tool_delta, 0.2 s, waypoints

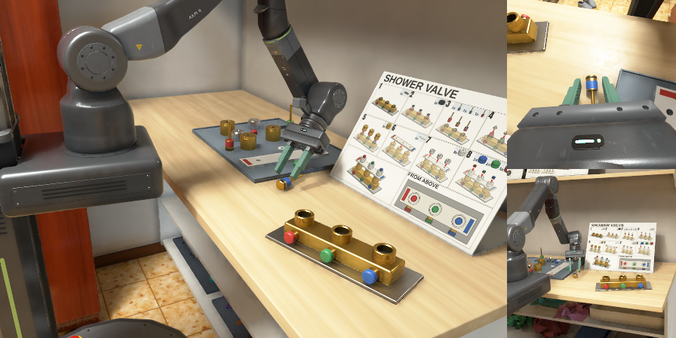R 90 416 992, -48 70 -52, -74 -1 67, 40. Base. Camera 1258, 1 38 92, 100 -2 0

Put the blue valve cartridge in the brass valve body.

R489499511500500500500 B500500500
